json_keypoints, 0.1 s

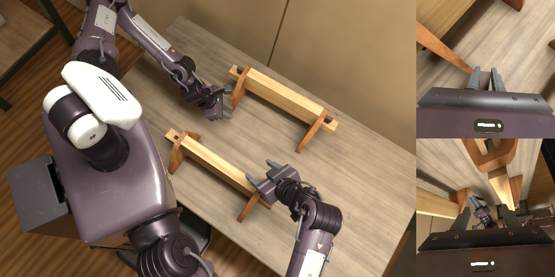R 385 -97 1034, -13 69 -71, -98 -18 0, 66. L 422 166 879, 52 -24 -82, -43 -90 -1, 23. Base. Camera 146 -252 2017, 14 30 -94, 91 -42 0
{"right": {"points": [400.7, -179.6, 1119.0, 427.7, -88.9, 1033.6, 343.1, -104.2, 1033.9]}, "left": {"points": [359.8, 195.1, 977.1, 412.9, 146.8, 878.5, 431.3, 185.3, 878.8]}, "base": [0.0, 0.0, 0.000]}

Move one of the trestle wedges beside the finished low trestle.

{"right": {"points": [400.8, -179.6, 1118.9, 427.6, -88.8, 1033.6, 343.1, -104.1, 1034.0]}, "left": {"points": [370.1, 175.2, 969.0, 420.8, 127.8, 870.6, 432.2, 144.4, 870.5]}, "base": [-0.1, -0.2, 0.000]}
